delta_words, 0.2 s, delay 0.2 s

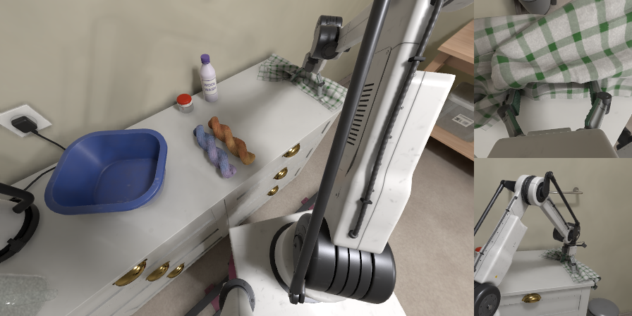R 321 564 729, -1 100 0, 72 0 -69, 126. Camera 1386, 0 86 52, 100 0 0

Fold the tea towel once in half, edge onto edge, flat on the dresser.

R right 27 down 2 away 22 tipaway 0 close 1
